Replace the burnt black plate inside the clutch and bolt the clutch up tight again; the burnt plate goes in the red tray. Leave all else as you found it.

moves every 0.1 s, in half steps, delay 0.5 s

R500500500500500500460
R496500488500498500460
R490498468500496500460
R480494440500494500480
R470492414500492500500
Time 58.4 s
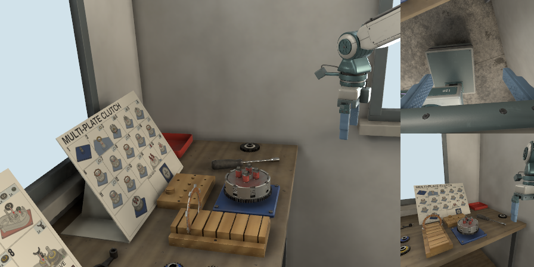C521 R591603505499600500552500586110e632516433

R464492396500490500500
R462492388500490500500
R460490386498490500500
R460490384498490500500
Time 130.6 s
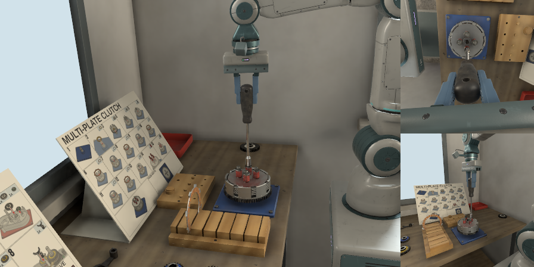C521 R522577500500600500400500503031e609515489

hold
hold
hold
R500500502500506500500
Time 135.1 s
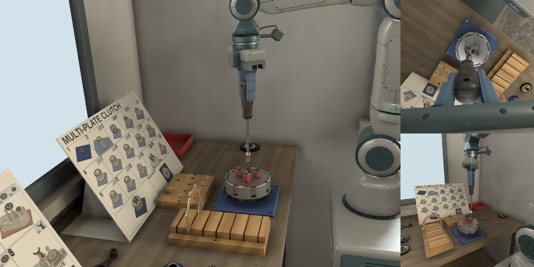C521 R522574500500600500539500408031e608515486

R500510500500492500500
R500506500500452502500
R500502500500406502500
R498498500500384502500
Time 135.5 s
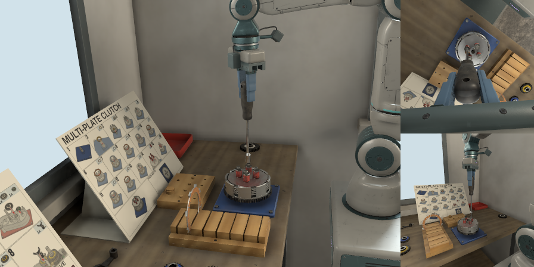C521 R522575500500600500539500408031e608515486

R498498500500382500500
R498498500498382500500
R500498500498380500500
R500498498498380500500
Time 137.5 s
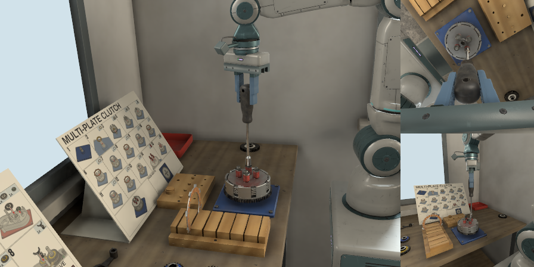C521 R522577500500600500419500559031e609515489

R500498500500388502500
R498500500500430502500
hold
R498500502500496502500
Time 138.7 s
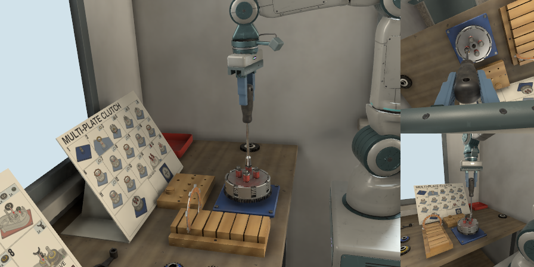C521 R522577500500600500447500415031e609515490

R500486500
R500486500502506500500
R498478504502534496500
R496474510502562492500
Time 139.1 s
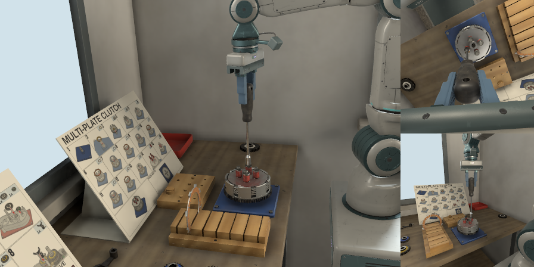C521 R522576500500600499442500419031e609515490

R500488528504576490500
R510510548506578488500
R520530570510578484500
R524544584512578482500
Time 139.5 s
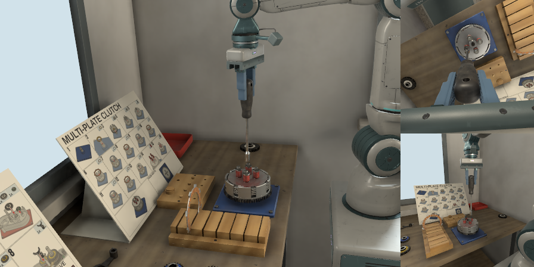C521 R522573500499600500440500420031e609515490

R526550590516578482500
R528552592518576482500
R528554592522576482500
R528556592526574482500
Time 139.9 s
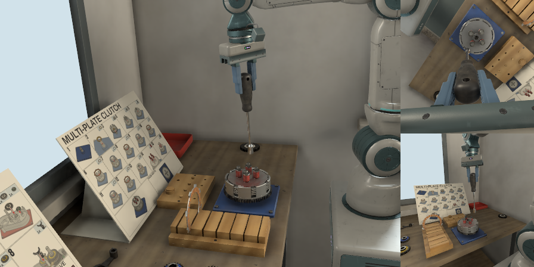C521 R522571506507600501409507460031e604515490

R528554590528574482500
R526554584530574484500
R520552568532572488500
R512548546534570492500e448516510
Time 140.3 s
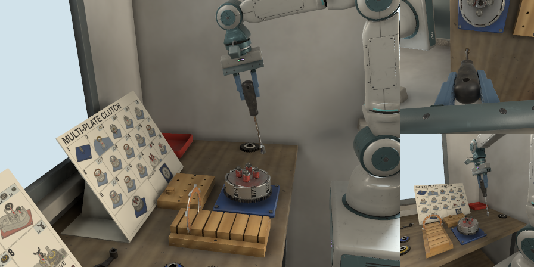C521 R527582525522598503404521518031e596516492

R504540524534570496500
R498532506532566500500
R500518500520542502500
hold
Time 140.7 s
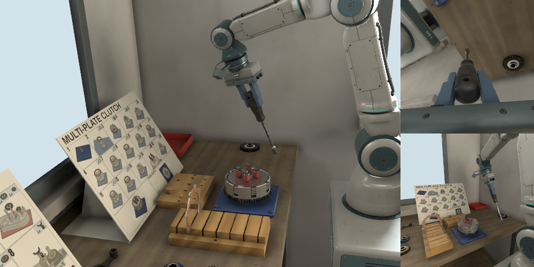C521 R533594545537593506433522571031e584518497

hold
hold
R488506498500500502508
R476514496500500508500
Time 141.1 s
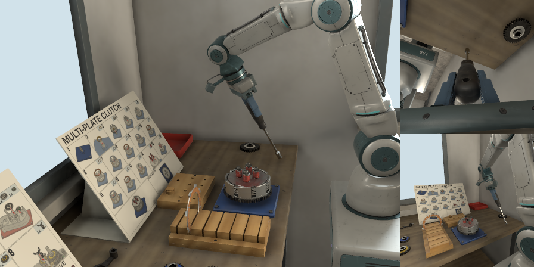C521 R534603551543590507478503598031e576521499

R464520494498500512500
R458526494498500516500
R454532494498500518500
R454538494496500520500
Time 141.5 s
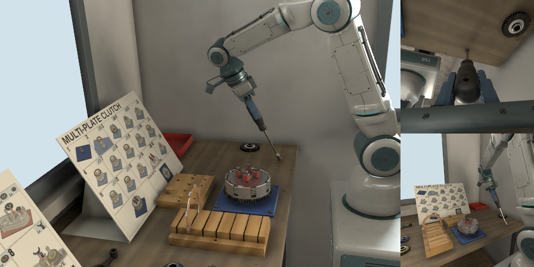C521 R534604551543590507484500599031e575521498

R452544494496500522500
R452548494498500524500
R454552494498500524500
R458556494496500524500
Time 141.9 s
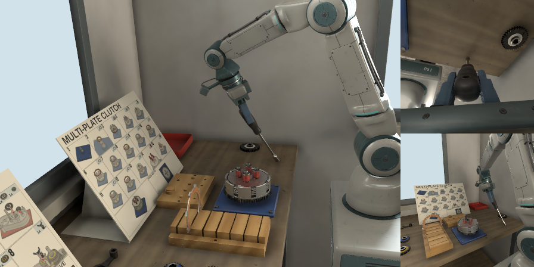C521 R527608550536593506485500599032e573522499

R462558494496500524500
R466558494496500524500
R474558496498500518500
R480556498498500510500
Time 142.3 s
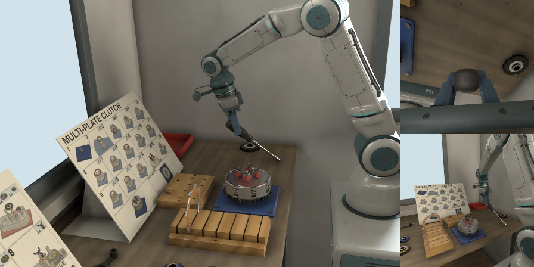C521 R517617548522598504485500599032e569524500

R484552498
R488548498500500502500
R494540498
R496530498
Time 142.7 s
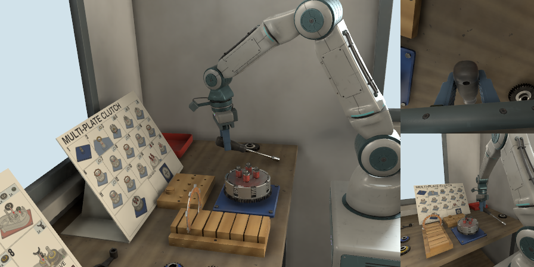C521 R508629547505600501485500599032e566526502

R498518500
R500506500
hold
hold
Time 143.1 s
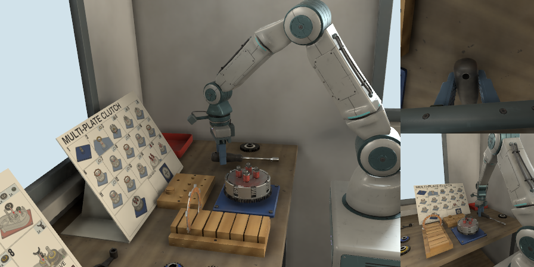C521 R505641546501600500485500599032e560529505

R500500500500500500520
hold
hold
hold
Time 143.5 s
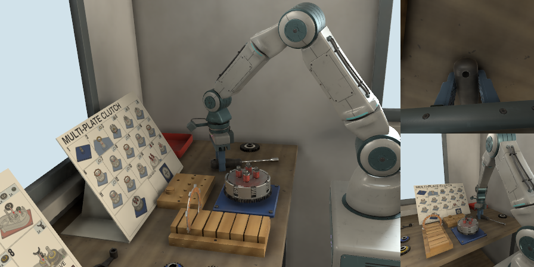C521 R504645546500600500485500599032e558531506

hold
hold
hold
R500478500
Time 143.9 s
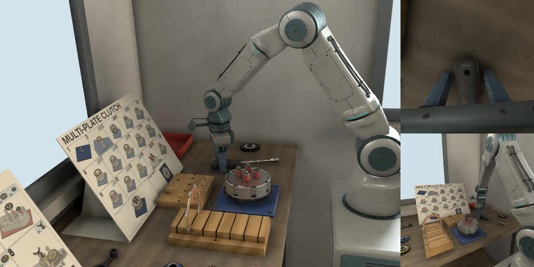C521 R504645546500600500485500599052e558531506

R500456498500506500500
R502440490500534500500
R504438478500564500462
R508448456502586500500
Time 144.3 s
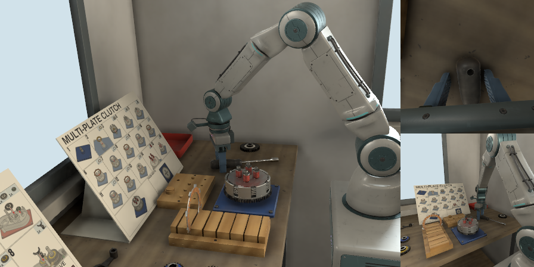C521 R504645546500600500485500599052e558531506

R512462436502598500500
R514468426500604500500
R516470426500604500500
R516470426500604500500
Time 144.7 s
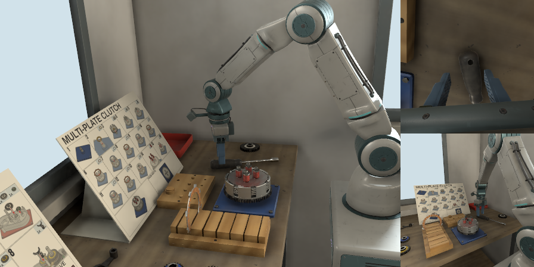C521 R504636545500600500502500600052e562528503

R514470424500604500500
R514470424500606500500
R514470424500606500500
R516472424500604500500
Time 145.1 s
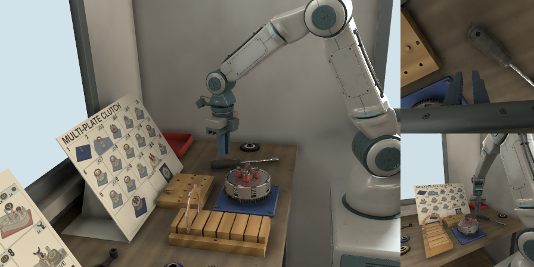C521 R508626529500600500575500567014e572522492

R514472426500604500500
R514478432500602500500
R512488442500594500500
R506504464500576500500
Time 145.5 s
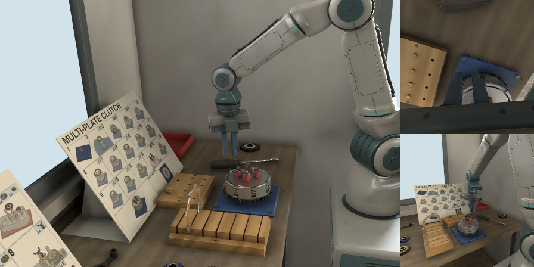C521 R511621515500600500600500504014e580519488

R502518482500556500500
R500516494500530500500
hold
hold
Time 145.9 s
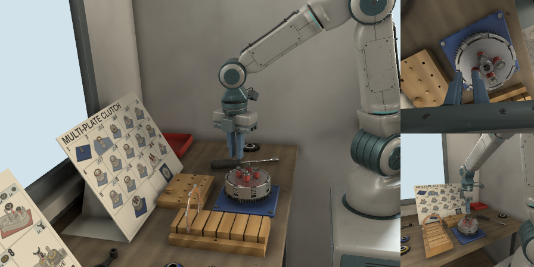C521 R514616499500600500576500435014e590517487

hold
R500510500
R500522500
R500524500
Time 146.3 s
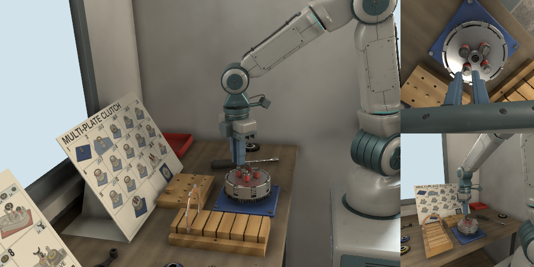C521 R515618496500600500549500413014e591517486

R500518500
R500510500
R500504500
hold
hold
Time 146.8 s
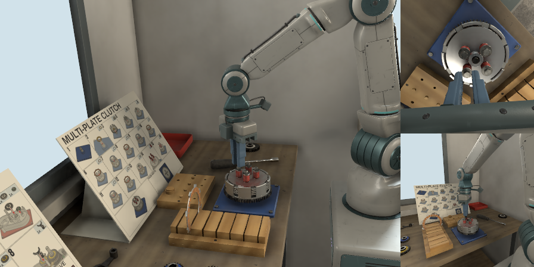C521 R515620496500600500550500413014e589517486

R500500500
R500496500
hold
hold
R500500500500500500486
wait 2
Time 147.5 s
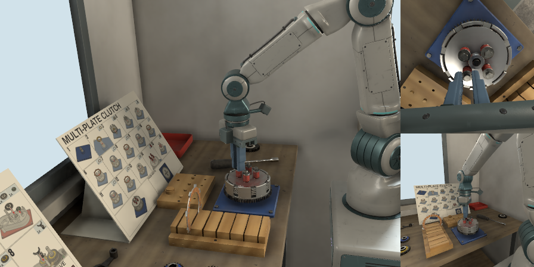C521 R515623496500600500550500413014e588517485

hold
hold
hold
R500500500500452500500
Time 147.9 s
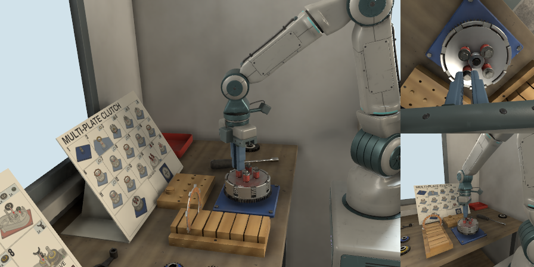C521 R515622496500600500550500413009e588517485

R500500500500404500500
R500500500498384500500
R500500500498384500500
R500500500500384500500
R500500500500382500500
R500500500500382498500
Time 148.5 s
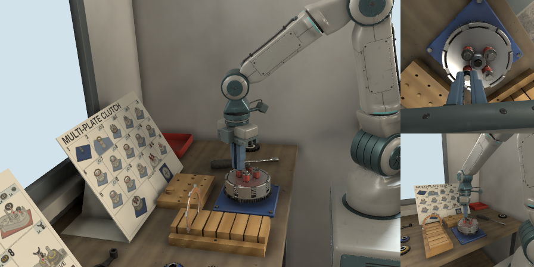C521 R515622496500600500569500428009e588517485

R500500500500382498500
R500500500498382498500
R500500500498384500500
R500500500500384500500e500500494
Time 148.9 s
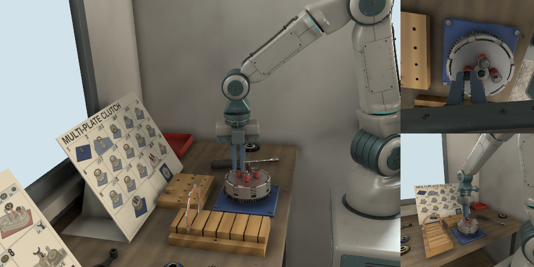C521 R515622496500600500600500506009e589517486

R500500500500382500500
R500500500500382500500
R500500500498382500500
R500500500500382498500
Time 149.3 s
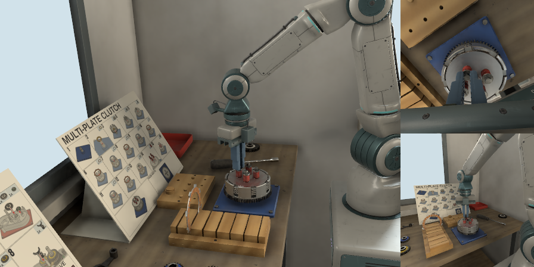C521 R515622496500600500559500581009e589517487

R500500500500384498500
R500500498500384500500
R500500498498382500500
R500500498498382498500
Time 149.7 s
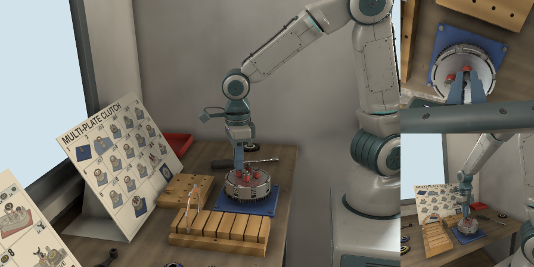C521 R515622496500600500476500597009e589517487

R500500498498384500500
R500500498498384500500
R500500498500382500500
R500500498500382500500
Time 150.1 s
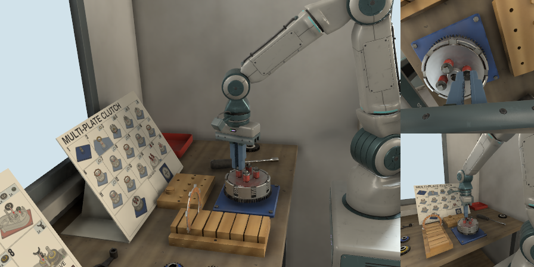C521 R515622496500600501410500544009e589517487

R500500498498390500500
R500500498498430498500
hold
R500500498500496500500
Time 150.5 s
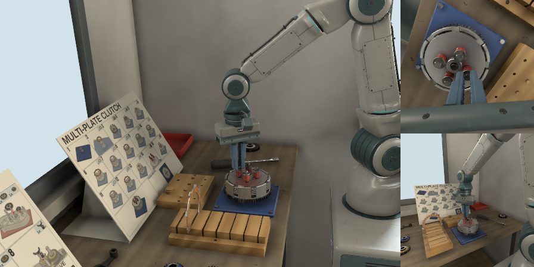C521 R515622496500600500408500460009e589517488

hold
hold
R500500498500502500510
R500500498500502500509
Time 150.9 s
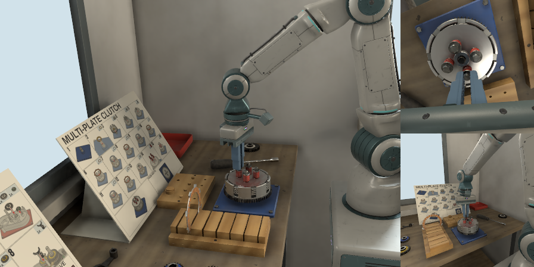C521 R515622496500600500450500413009e589517488

hold
hold
R500500502500526500500
R500500502500572500500
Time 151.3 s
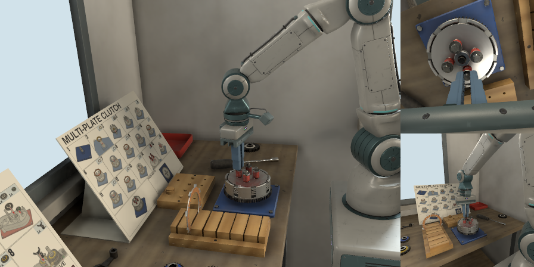C521 R515622496500600500451500413009e589517488

R500500500500606500500
R500500500500616500500
R500500500502616500500
R500500500502616500500
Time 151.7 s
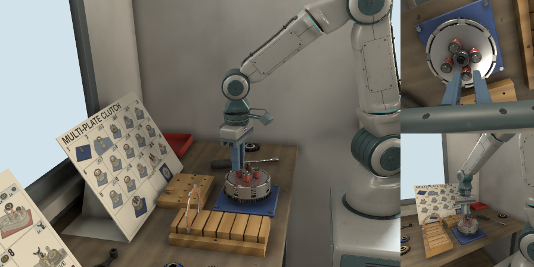C521 R515622496500600500449500414018e589517488

R500500500502618502500
R502500500500618502500
R502500500500616500500
R500500500500616500500
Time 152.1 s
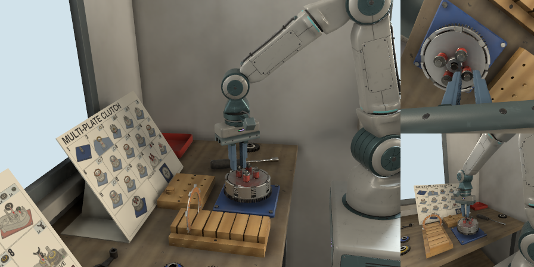C521 R515622496500600500401500484018e589517488

R498500500500618500500
R500500500500618500500
R500500500500616500500
R500500500502616500500e500500490
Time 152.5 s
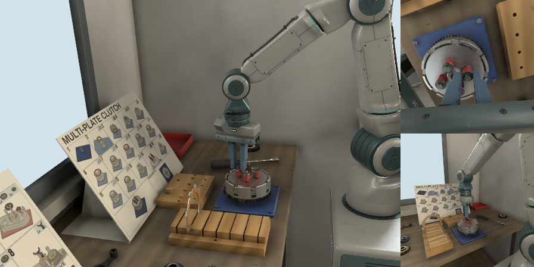C521 R515622496500600500418500557018e589517488

R500500502502618500500
R500500500500616500500
R500500502500616502500
R500498500500618502500
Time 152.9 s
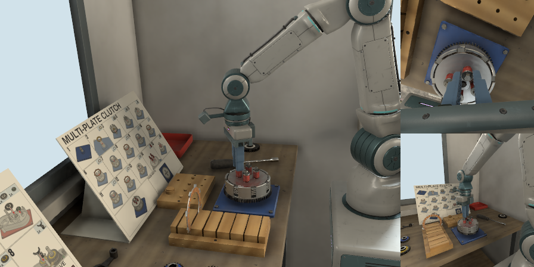C521 R515622496500600500491500600018e589517488

R500498498500618500500
R500500500500616500500
R500500500502616500500
R502500500502618500500
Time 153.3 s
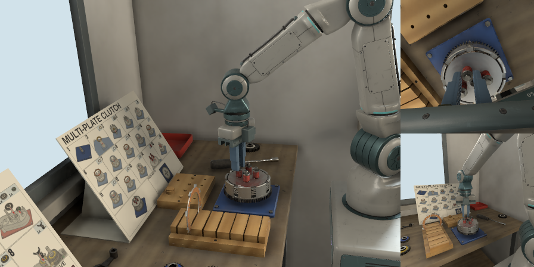C521 R515622496500600500570500571018e588517486

R500500500500618502500
R500500500500616502500
R500500500500590500500
R500500500500544500500
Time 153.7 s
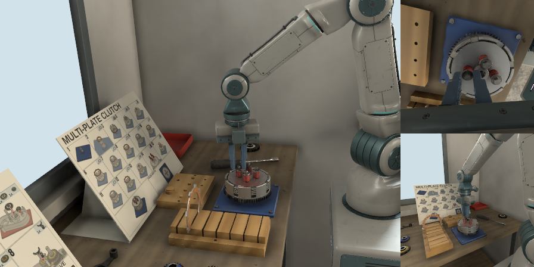C521 R515622496500600500600500492018e589517486

R500500500500512500482
hold
hold
hold
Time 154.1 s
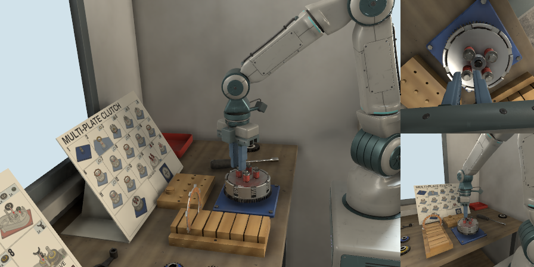C521 R515622496500600500560500420018e589517486

R500500500500474500500
R500500500500428500500
R500500500500394500500
R500500500500384500500
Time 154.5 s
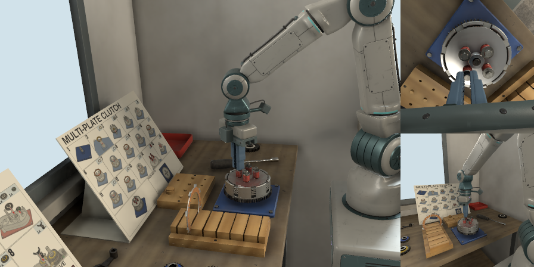C521 R515622496500600500550500414009e589517485

R500500500500384498500
R500500500498384498500
R500500500498382500500
R500500500500382500500
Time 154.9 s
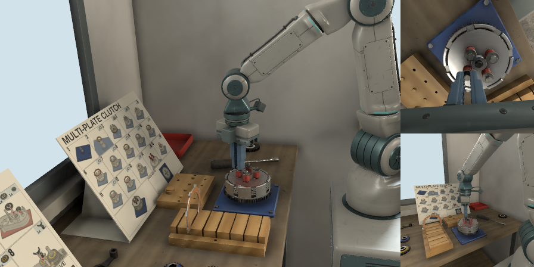C521 R515622496500600500577500436009e589517486

R500500500500384500500
R500500500500384498500
R500500500500382498500
R500500500498382498500
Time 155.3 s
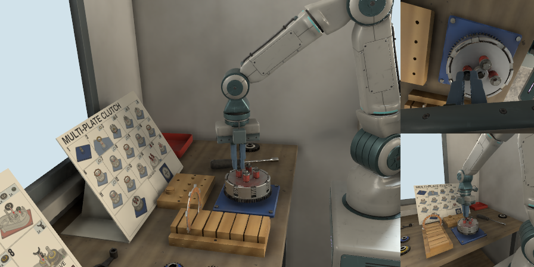C521 R515622496500600500598500518009e589517486

R500500500498384500500
R500500500498384500500
R500500500500382500500
R500500498500382500500e500500494
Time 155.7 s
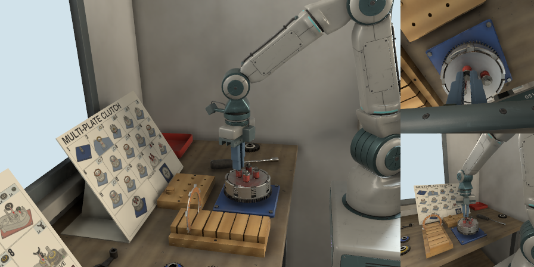C521 R515622496500600500550500587009e589517487

R500500498500384500500
R500500498500384498500
R500500500498382498500
R500500500498382500500
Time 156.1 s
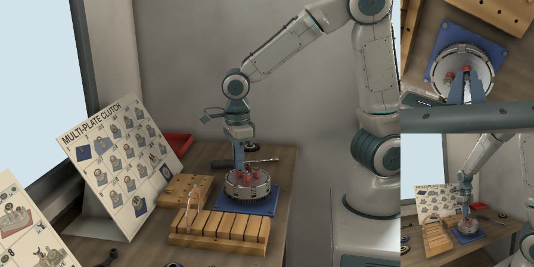C521 R515622496500600500465500594009e589517488

R500500498498384500500
R500500498500384500500
R500500498500382500500
R500500498498382500500
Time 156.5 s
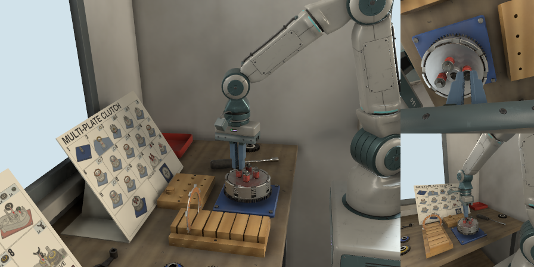C521 R515622496500600500406500534009e589517487

R500500498498408498500
R500500500500456500500
R500500500500488500500
hold
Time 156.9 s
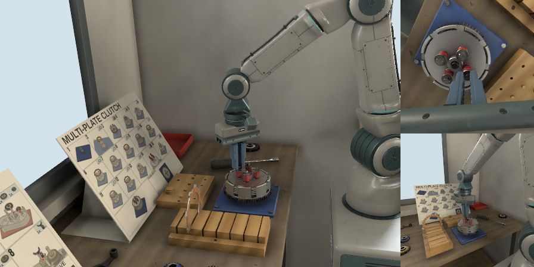C521 R515622496500600500413500450009e589517488

hold
R500500498500500500510
R500500498500500500509
hold
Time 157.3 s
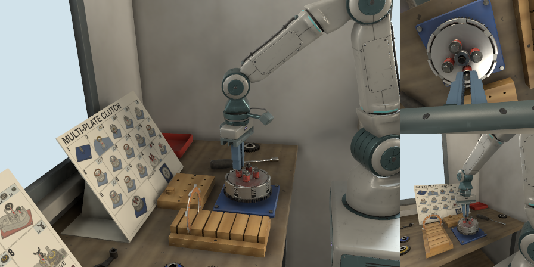C521 R515622496500600500450500413009e589517488

hold
R500500502500508500500
R500500502500550500500
R500500500500592500500
